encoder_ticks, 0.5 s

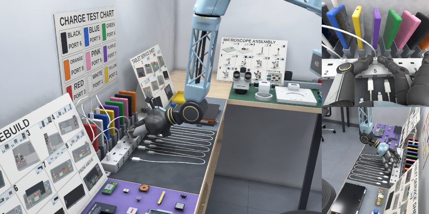R joints -11 65 -4 111 27 -58 89, 835 -6 67, 85 -28 -45, -29 -95 4, 9, tips 0 -17 175, 30 126 156, 0 15 177, -30 126 155. Torso joints 598. Base. Camera 640 1054 574, 7 -93 -36, -100 -8 1
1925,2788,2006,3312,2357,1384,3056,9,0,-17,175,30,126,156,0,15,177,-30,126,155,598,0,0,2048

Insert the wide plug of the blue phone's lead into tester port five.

1926,2801,2008,3304,2356,1383,3057,0,0,5,164,30,126,156,0,-21,157,-30,126,155,597,0,0,2048
